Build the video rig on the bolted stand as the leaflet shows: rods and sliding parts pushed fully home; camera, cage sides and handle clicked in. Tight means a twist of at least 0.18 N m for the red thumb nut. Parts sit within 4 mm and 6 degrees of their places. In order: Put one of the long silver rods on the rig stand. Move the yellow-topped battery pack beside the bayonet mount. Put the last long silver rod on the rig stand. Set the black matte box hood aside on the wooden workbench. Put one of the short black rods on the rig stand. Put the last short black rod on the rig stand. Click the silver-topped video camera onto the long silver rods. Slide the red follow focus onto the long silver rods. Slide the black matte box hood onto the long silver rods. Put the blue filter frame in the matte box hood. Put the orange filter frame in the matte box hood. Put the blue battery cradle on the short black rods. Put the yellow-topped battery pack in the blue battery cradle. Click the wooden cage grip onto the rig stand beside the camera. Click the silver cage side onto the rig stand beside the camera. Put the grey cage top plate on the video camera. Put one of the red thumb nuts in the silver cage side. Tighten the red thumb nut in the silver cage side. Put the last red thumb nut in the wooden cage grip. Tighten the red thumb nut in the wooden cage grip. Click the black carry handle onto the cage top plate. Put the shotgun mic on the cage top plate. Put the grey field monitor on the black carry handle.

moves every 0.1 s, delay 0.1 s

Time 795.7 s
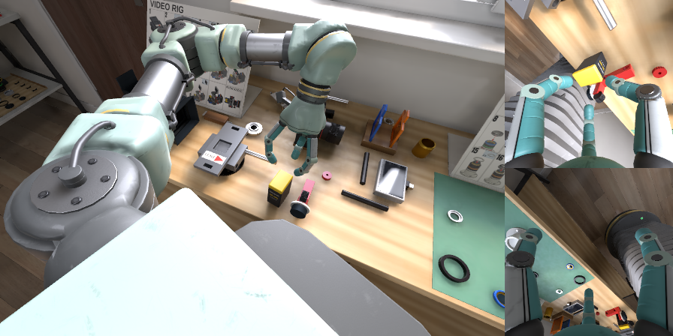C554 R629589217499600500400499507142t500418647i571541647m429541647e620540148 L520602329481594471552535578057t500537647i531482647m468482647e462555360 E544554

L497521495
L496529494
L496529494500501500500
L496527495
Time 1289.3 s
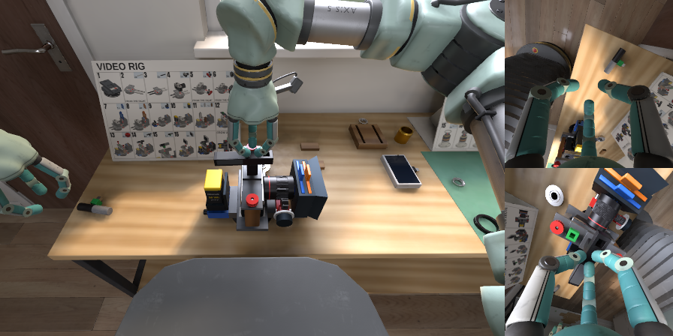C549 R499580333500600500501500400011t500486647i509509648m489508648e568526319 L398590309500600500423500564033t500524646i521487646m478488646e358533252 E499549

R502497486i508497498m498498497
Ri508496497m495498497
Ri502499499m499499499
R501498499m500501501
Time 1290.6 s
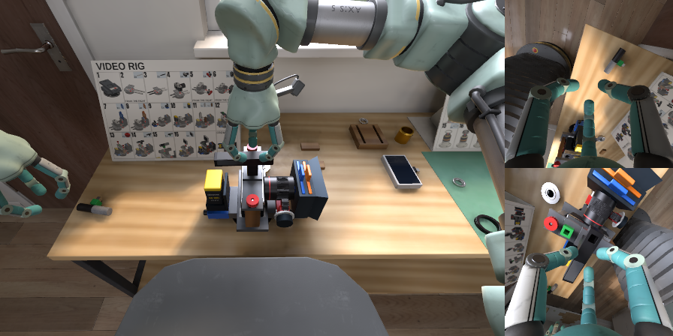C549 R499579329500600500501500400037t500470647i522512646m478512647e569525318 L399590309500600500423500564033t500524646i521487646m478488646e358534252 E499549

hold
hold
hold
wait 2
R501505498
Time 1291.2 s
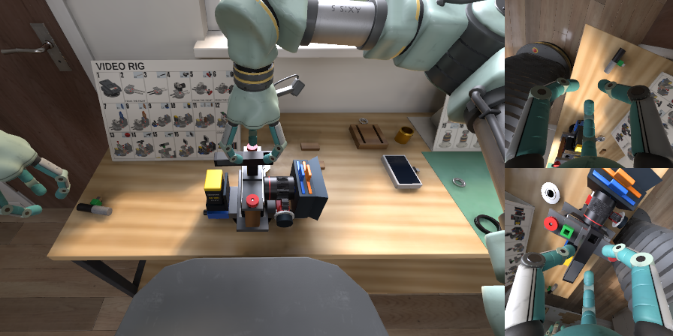C549 R499579329500600500501500400048t500468647i528516647m472516647e569525318 L399590309500600500423500564033t500524646i521487646m478488646e358534252 E499549

R501511498
R501515498
R501514499
R501510498
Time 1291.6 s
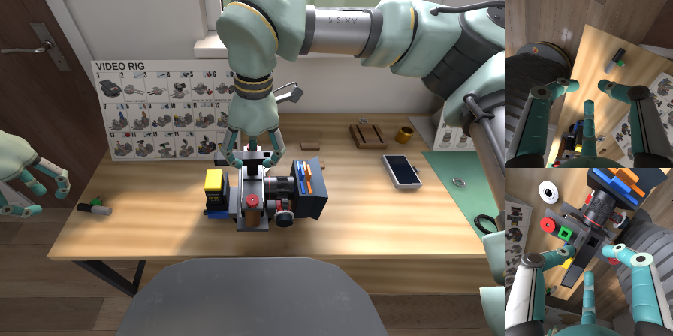C549 R499583329500600500501500400048t500468647i528516647m472516647e569527319 L399590309500600500423500564033t500524646i521487646m478488646e358534252 E499549

hold
hold
hold
hold
Rt500511500i491495500m510494500
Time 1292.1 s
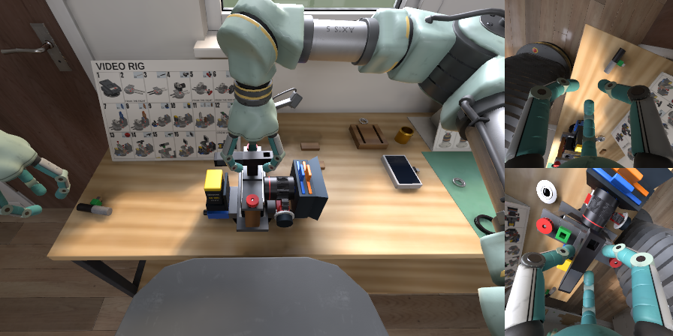C549 R499585328500600500501500400048t500468647i528516647m472516647e569529319 L399590309500600500423500564033t500524646i521487646m478488646e358534252 E499549

hold
hold
Rt500512498i496498500
Rt500516496m503498500
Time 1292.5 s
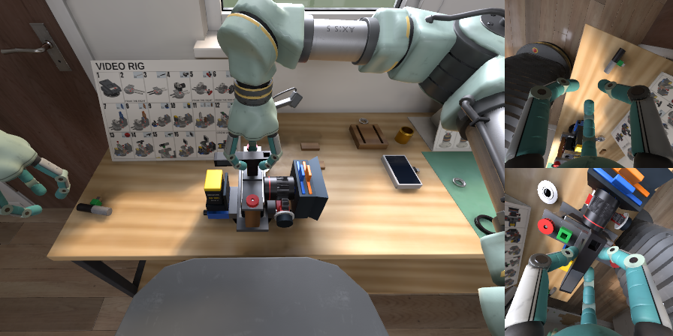C549 R499585329500600500501500400031t500474648i520511647m480512647e569529319 L399590309500600500423500564033t500524646i521487646m478488646e358534251 E499549

Rt500519493m504497499
Rt500521490i498498499m505495498
Rt500522488i497496499m505493497
Rt500522487i496495499m506490496
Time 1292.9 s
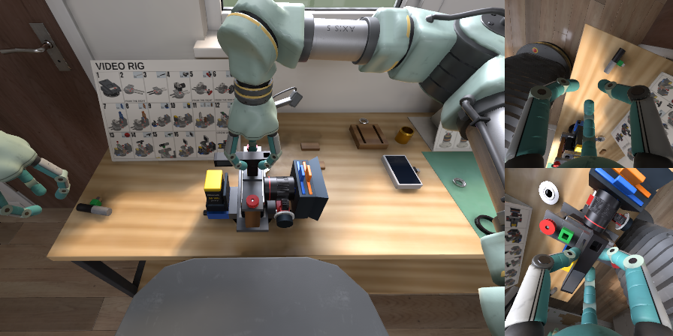C549 R499585329500600501501501400029t500478648i519512647m481513647e569529318 L399590309500600500423500564033t500524646i521487646m478488646e358534251 E499549

Rt500522486i496493498m506488495
hold
hold
hold
R502497496
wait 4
Rt500487500i512507500m488507500
Rt500481499i513508499m487507499
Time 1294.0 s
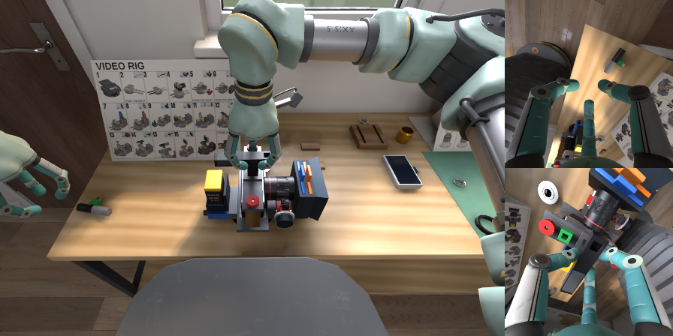C549 R499585329500600500501500400028t500477646i518512647m482512647e569529318 L399590308500600500423500564033t500524646i521487646m478488646e358534251 E499549

R501496496t500478498i512507498m488507498
Rt500491500i506503500m493504500
Rt500505501i500499501m500500501
Rt500510502i498498501m502498501
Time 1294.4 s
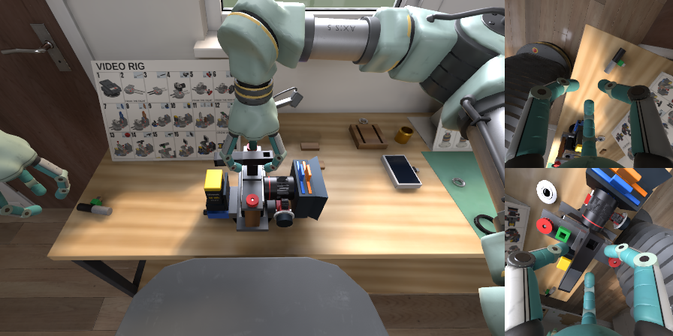C549 R499584328500600500501500400060t500457645i530518646m470519645e569529319 L399590309500600500423500564033t500524646i521487646m478488646e357534252 E499549

Rt500508501m503497501
R501499499
Rt500502500
hold
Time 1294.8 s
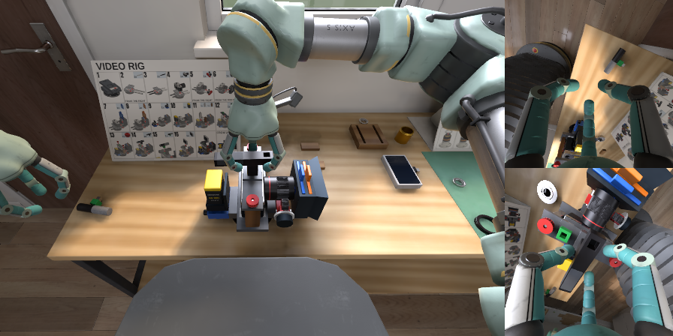C549 R499585328500600500501500400049t500467646i528517647m472517647e569529319 L399590309500600500423500564033t500524646i521487646m478488646e358534252 E499549

hold
R501490499
R501480499
R501470499
R501467498
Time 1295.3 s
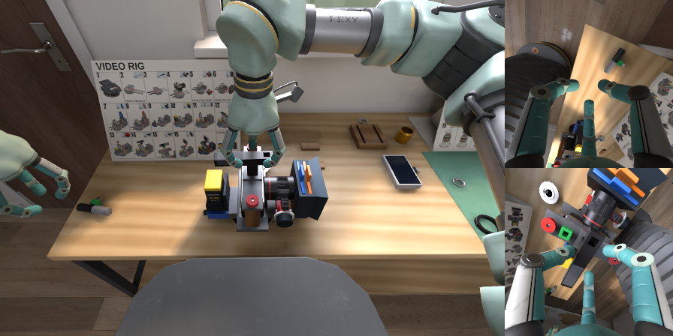C549 R499581329500600500501500400049t500468646i528517647m472516647e569527318 L399590309500600500423500564033t500524646i521487646m478488646e358534251 E499549

R501467499
R501470499
R501480499
hold
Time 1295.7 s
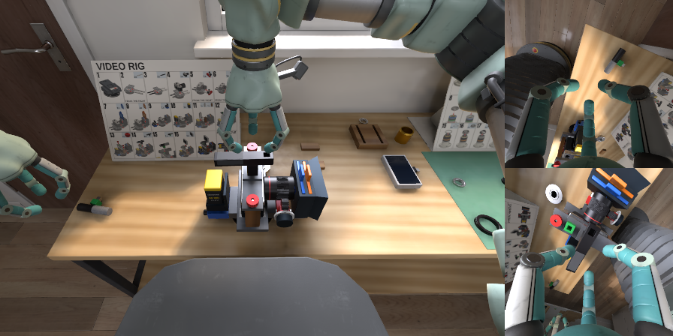C549 R499570329500600500501500400049t500468646i528517647m472516647e568520316 L399590309500600500423500564033t500524646i521487646m478488646e358534252 E499549

hold
hold
hold
R514501497500503500500e511506500
R527504494500507500500e525510498
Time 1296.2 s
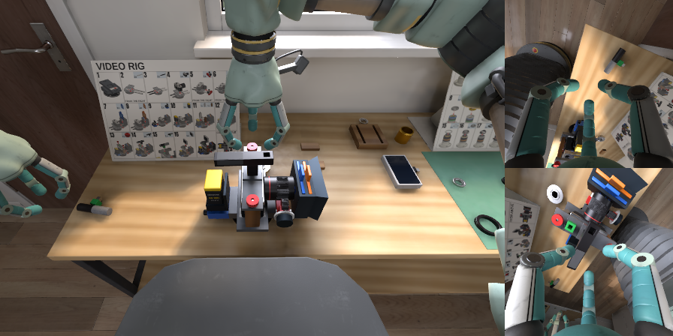C549 R499569329500600500501500400049t500468646i528517647m472516647e568518316 L399590309500600500423500564033t500524646i521487646m478488646e358534252 E499549

R544508491500511500500
R554510489500514500500
R560512488500515500500
R562512488500515500500
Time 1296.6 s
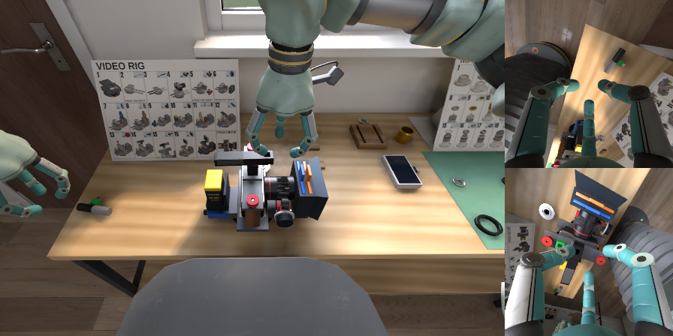C549 R514572326500600500488500401049t500468646i528517647m472516647e581521314 L399590309500600500423500564033t500524646i521487646m478488646e358534252 E499549

R562512487500515500500
R562512487500515500500
R562512487500516500500
R562512488500516499500
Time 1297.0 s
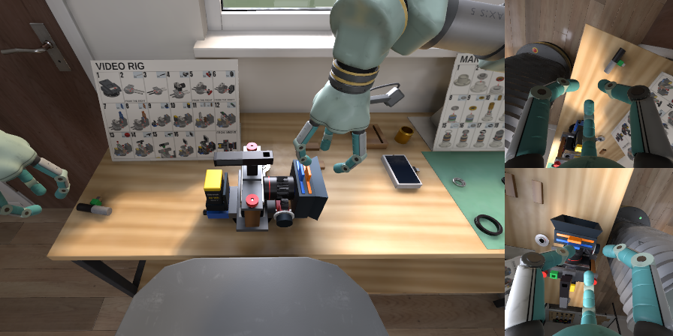C549 R536576322499600500469500405049t500468646i528517647m472516647e601526306 L398590309500600500423500564033t500524646i521487646m478488646e357534251 E499549

R562512488500516499500
R562512487500515500500
R562513487500515500500
R562513487500515500500
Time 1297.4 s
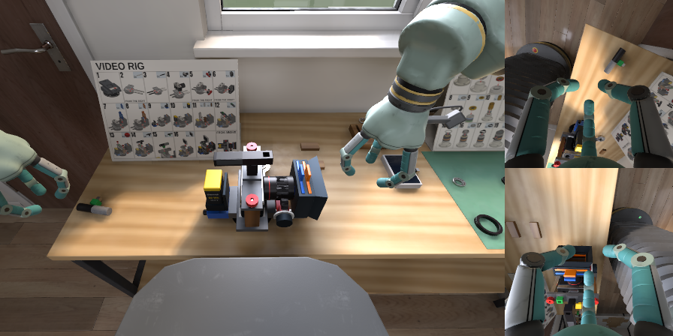C549 R557581318499600501452500413049t500468646i528517647m472516647e619531292 L398590309500600500423500564033t500524646i521487646m478488646e357534251 E499549

R561512487499515499500
R561512488500516499500
R561512488500516500500
R559512488500515500500
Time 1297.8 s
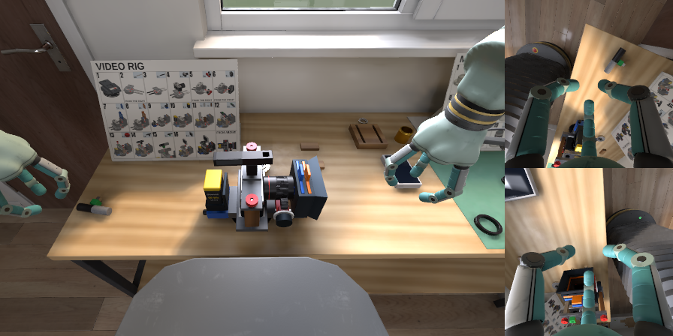C549 R579586314500600500436500423049t500468646i528517647m472516647e633537274 L398590309500600500423500564033t500524646i521487646m478488646e357534252 E499549

R552510489500513500500
R542508491500510499500
R526504495500507499500
hold
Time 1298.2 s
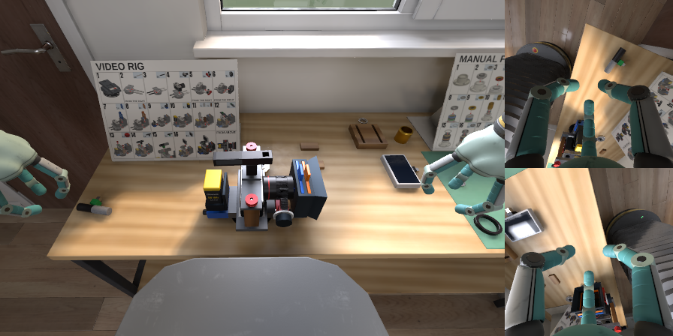C549 R596590311499600500425500434049t500468646i528517647m472516647e640541258 L398590309500600500423500564033t500524646i521487646m478488646e357534252 E499549

hold
R500499499
hold
L500498498
R500494499e499493502 L500494498e500495502
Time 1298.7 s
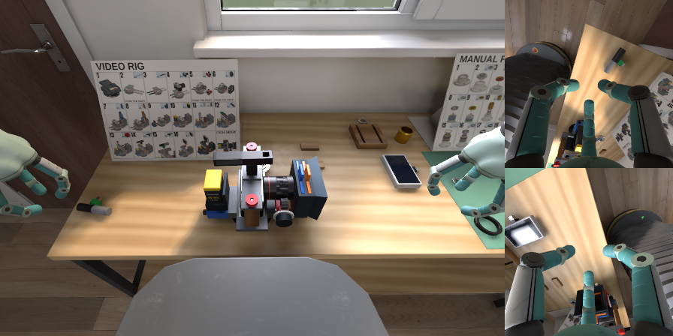C549 R598590311500600500424500435049t500468646i528517647m472516647e641542256 L398590309500600500423500564033t500524646i521487646m478488646e357534252 E499549

R500486499e499485502 L500486499e500487502
R499476499e499476502 L500476499e501477502
R499470499e499474502 L500470499e501474502
R500469499e499474502 L500469499e501473502
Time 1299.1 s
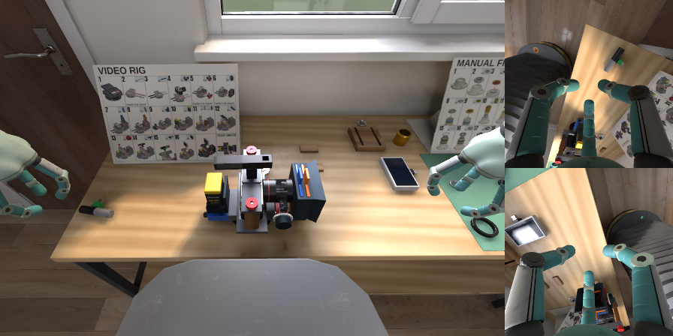C549 R598590311500600500424500435049t500468646i528517647m472516647e641542256 L398590309500600500423500564033t500524646i521487646m478488646e357534252 E499549

R500471499e499475502 L500471499e501474502
R500477499e500478502 L500477499e501476502
R500486499e500482501 L500486499e500481502
hold
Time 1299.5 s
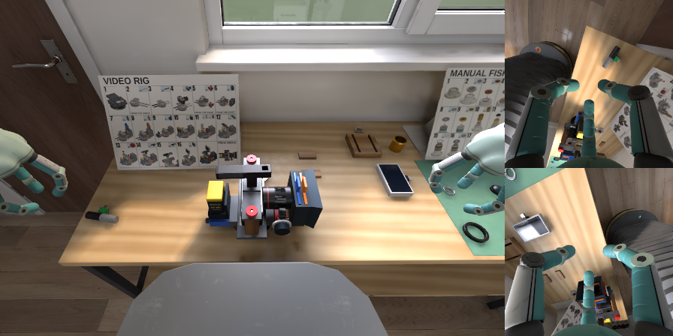C549 R598588311500600500424500435049t500468646i528517647m472516647e641541256 L398588309500600500423500564033t500524646i521487646m478488646e357533252 E499549

hold
hold
hold
hold
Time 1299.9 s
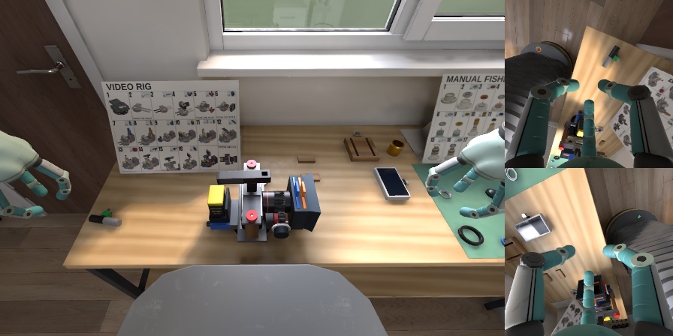C549 R598591311500600500424500435049t500468646i528517647m472516647e641542256 L398591309500600500423500564033t500524646i521487646m478488646e357534252 E499549

L488500503504504501500t500503500i503499500m497498500
L474503507508510501500t500512500i510495500m490494500
L458506511513515502500t500520500i517491500m483490500
L448508514517519502500t500525500i522488500m479487500
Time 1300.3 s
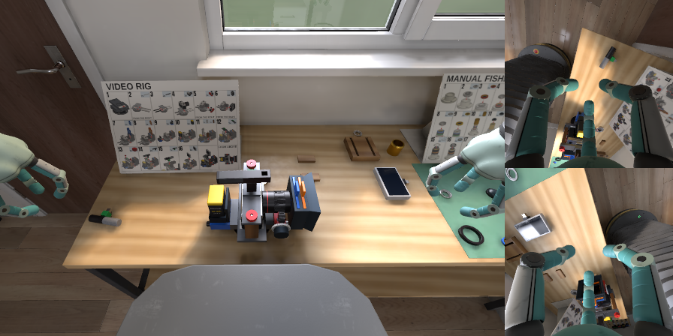C549 R598591311500600500424500435049t500468646i528517647m472516647e641542256 L395591310500600504426497567041t500529646i524486646m475486646e356536249 E499549

L442509516519521503500t500526500i524486500m477486500
L440510517520523503500t500522500i521488500m480488500
L440510517520523503500
L440510517520523503500e500526472
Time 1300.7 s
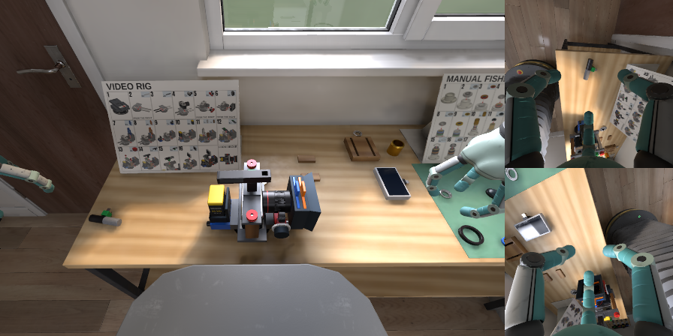C549 R598591311500600500424500435049t500468646i528517647m472516647e641542256 L376594317501597525445480581101t500560647i551471647m450471647e354547236 E499549

L440509518520522503500e501522479
L440510518520522503500e501515486
L441509518519522503500e500503497
L442510517519522503500m499500500e499493505
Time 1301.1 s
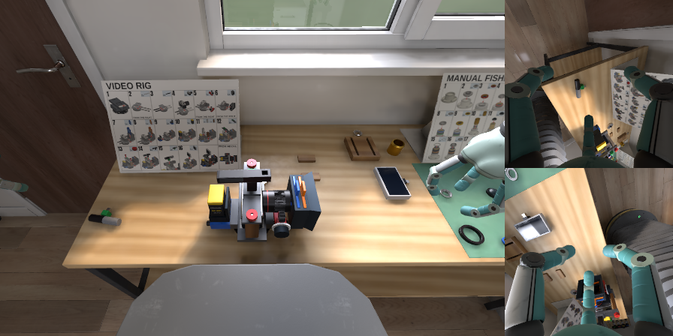C549 R598590311500600500424500435049t500468646i528517647m472516647e641542256 L355598324509589545469459586115t500566647i557467647m444467647e354554228 E499549

L446509516518520503500e499487515
L453508514517518504500e499486522
L470510510517515504500e499492517
L490515505517512504500e499499505
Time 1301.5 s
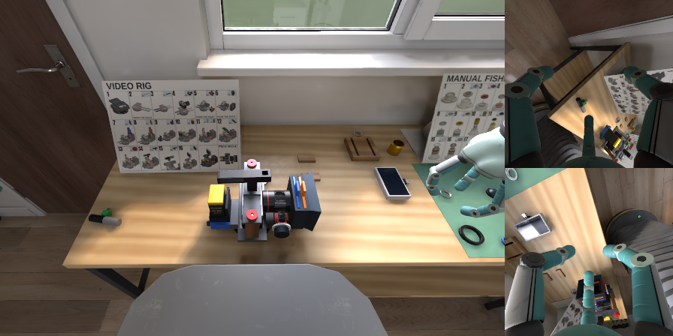C549 R598590311500600500424500435049t500468646i528517647m472516647e641542256 L336602331520578560492441580115t500566647i557467647m443467647e354551231 E499549

L517521497515507504500e499507482
L540523491513503504500
L554523487511500503500
L559522487511499503500
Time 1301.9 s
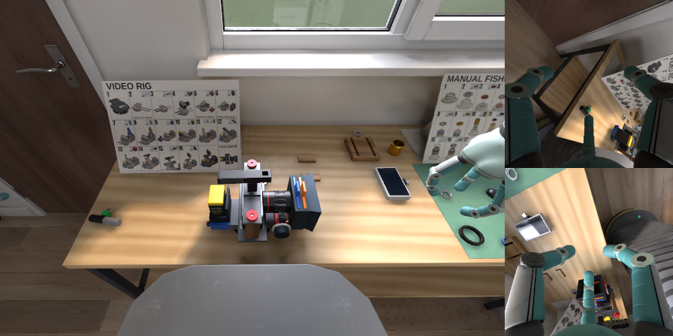C549 R598590311500600500424500435049t500468646i528517647m472516647e641542256 L338609331523567570503427569115t500566647i557467647m443467647e354553227 E499549

L560523488510499503500
L558522489509499502500
L547516492507499501500
L533510494506499501500
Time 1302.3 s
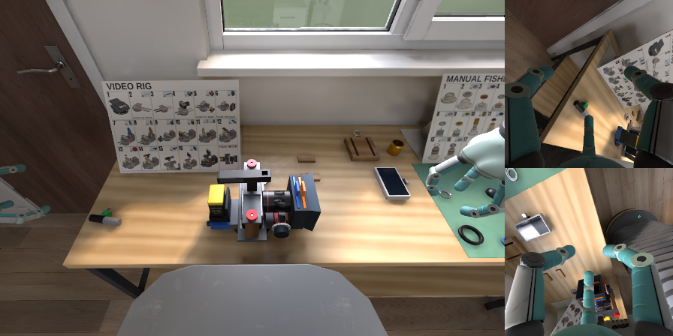C549 R598590311500600500424500435049t500468646i528517647m472516647e641542256 L358618328520559578505420560115t500566647i557467647m443467647e354556217 E499549

L523506496
L520506497504500501500
Re499500501 L519505497e497484515
Re499500501 L517505497503500501500e498484517
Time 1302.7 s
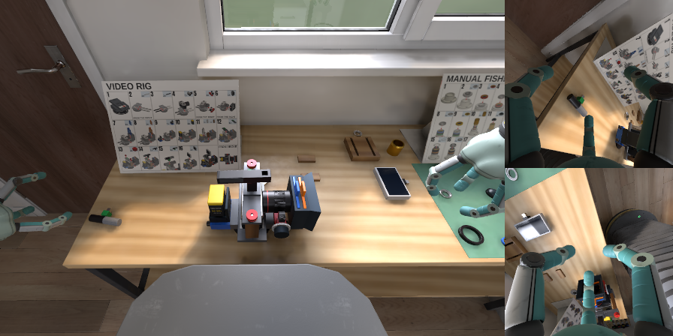C549 R598590311500600500424500435049t500468646i528517647m472516647e641542256 L368621326518555582505417555115t500566647i557467647m443467647e354553218 E499549

Re499500501 L516505497e498487516
L517506497503500501500e498495513
L521508496503499501500
L530511495505499501500
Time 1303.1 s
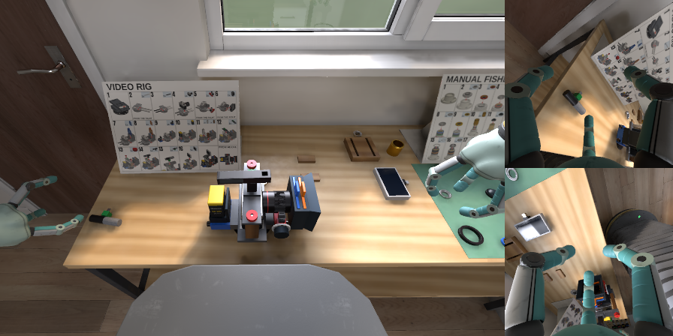C549 R598591311500600500424500435049t500468646i528517647m472516647e641543256 L374624326518553583506415552115t500566647i557467647m443467647e354548223 E499549

L537514493506499501500
L539515493506499502500
L532512494505499502500
L519507496
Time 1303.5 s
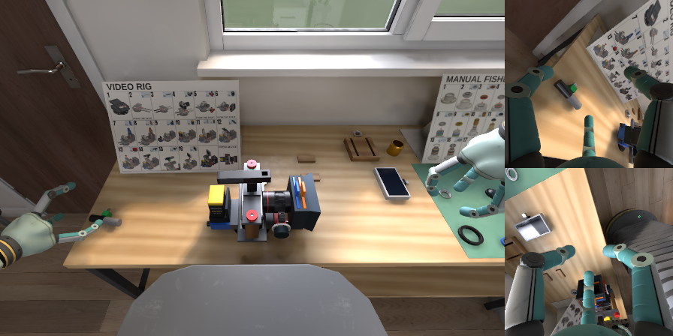C549 R598591311500600500424500435049t500468646i528517647m472516647e641542256 L386628324516547587507412547115t500566647i557467647m443467647e353551229 E499549

hold
hold
hold
hold
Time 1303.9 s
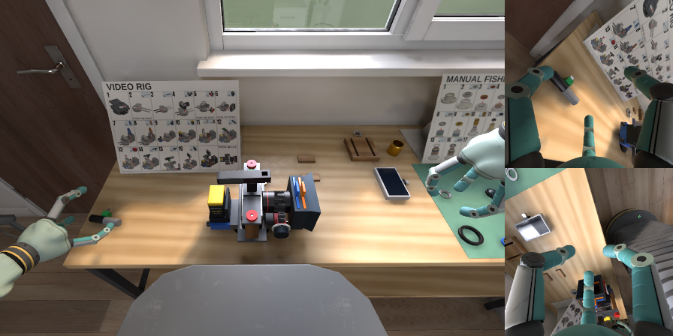C549 R598591311500600500424500435049t500468646i528517647m472516647e641542256 L390630323515545588508411545115t500566647i557467647m443467647e353553232 E499549

hold
hold
L499499500
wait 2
L500499499
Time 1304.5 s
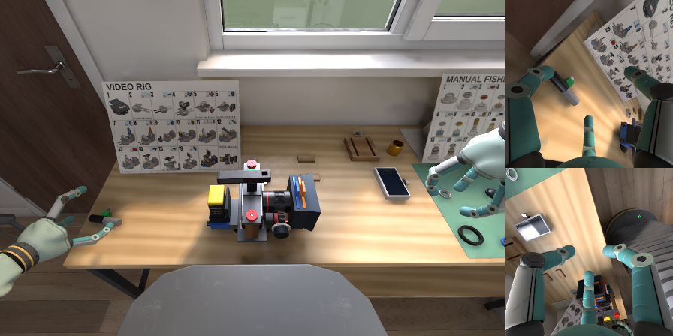C549 R598591311500600500424500435049t500468646i528517647m472516647e641542256 L390630323515545588508411545115t500566647i557467647m443467647e353553232 E499549

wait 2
L500509505
L501518510
L501525514
L502525514
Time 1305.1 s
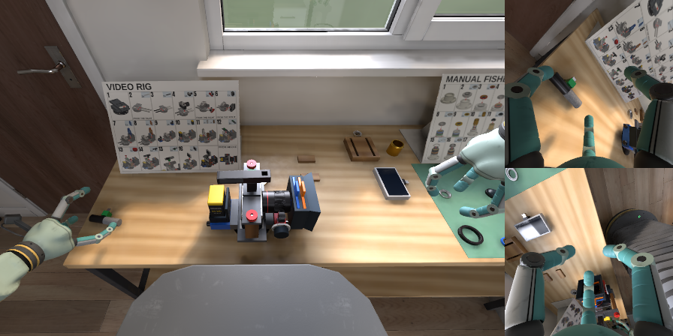C549 R598591311500600500424500435049t500468646i528517647m472516647e641543256 L390634326515545588508411545115t500566647i557467647m443467647e354555235 E499549

L502523513
L502519511
L501512507
L501505503500500500500
